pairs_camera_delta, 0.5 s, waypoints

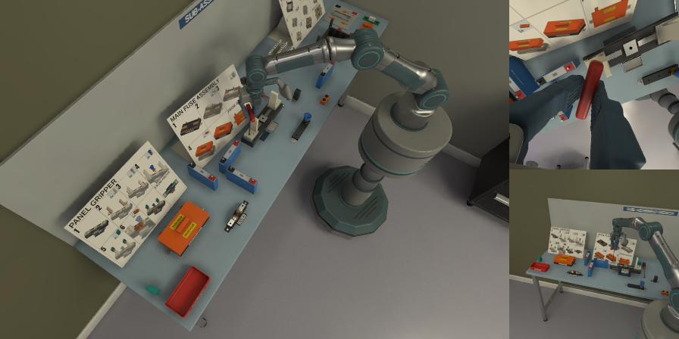R -9 -237 1346, -6 47 88, 96 -23 18, 17. Base. Camera 1334, 6 -47 -88

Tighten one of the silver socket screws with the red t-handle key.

position x=+2 y=+3 z=+0 rotation rx=-0.7 ry=+6.5 rz=+12.6 grip=-17 | base forward=+0 left=+0 turn_left=+0.0
